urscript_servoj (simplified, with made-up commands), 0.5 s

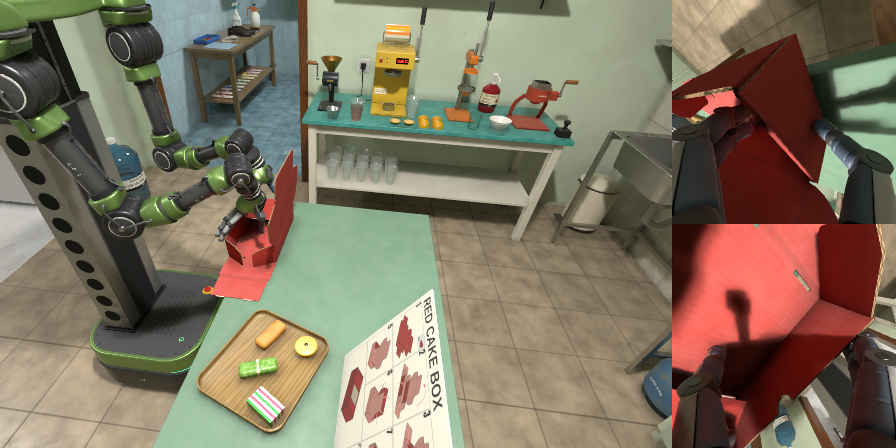R joints -17 11 107 16 -102 159, 462 -79 823, -31 -16 -94, -63 -70 33, 126, tips 0 -75 146, 12 74 146, -12 74 147. L joints -17 -2 118 -14 -87 -93, 509 54 830, 27 -53 -80, 51 78 -35, 69, tips 0 43 146, 12 -43 146, -12 -42 147. Torso joints 547. Base. Camera 832 -905 1534, -7 79 -61, 99 12 4
right: servoj([-0.3030, 0.1894, 1.8676, 0.2742, -1.7805, 2.7709])
right: rq_move(0)
right: set_thumb([0.000, -0.075, 0.146])
right: set_index([0.012, 0.074, 0.146])
right: set_middle([-0.012, 0.074, 0.147])
left: servoj([-0.2996, -0.0300, 2.0652, -0.2516, -1.5137, -1.6177])
left: rq_move(116)
left: set_thumb([0.000, 0.043, 0.146])
left: set_index([0.012, -0.043, 0.146])
left: set_middle([-0.012, -0.042, 0.147])
set_torso([0.547])
set_base([0.000, 0.000, 0.0000])

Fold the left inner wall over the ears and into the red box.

right: servoj([-0.3133, 0.2059, 1.8080, 0.2453, -1.7941, 2.7743])
right: set_thumb([0.000, -0.079, 0.144])
right: set_index([0.012, 0.072, 0.147])
left: servoj([-0.3409, -0.0415, 2.0640, -0.3389, -1.5235, -1.5044])
left: rq_move(124)
left: set_index([0.012, -0.042, 0.147])
left: set_middle([-0.012, -0.035, 0.147])
set_torso([0.546])
set_base([0.000, 0.000, -0.0001])
